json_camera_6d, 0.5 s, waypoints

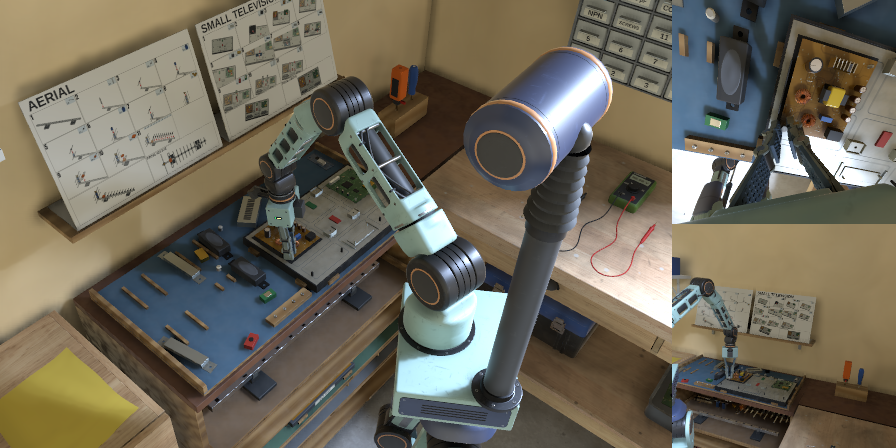R -120 68 1749, 5 74 67, 20 -66 72, 11. Base. Camera 1299, 1 -74 -68
{"arm": {"position": [-0.120, 0.068, 1.749], "rotation": [-0.979, -0.092, 0.180, 0.195, -0.662, 0.724], "gripper": 0.011}, "base": [0.000, 0.000, 0.000]}

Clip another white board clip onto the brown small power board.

{"arm": {"position": [-0.120, 0.065, 1.747], "rotation": [-0.980, -0.096, 0.176, 0.195, -0.662, 0.724], "gripper": 0.027}, "base": [0.000, 0.000, 0.000]}
